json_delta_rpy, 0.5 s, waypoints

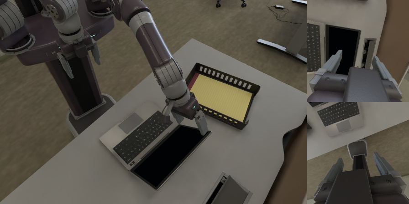R 346 -52 341, 0 0 -100, 0 -100 0, 94. L 712 128 244, 39 20 -90, 91 10 41, 94. Camera 907 -196 859, -46 37 -81, 63 78 0

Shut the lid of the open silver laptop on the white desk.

{"right": {"position": {"x": 0.2, "y": 0.0, "z": -67.7}}, "left": {"position": {"x": -0.2, "y": -0.5, "z": -67.5}}}
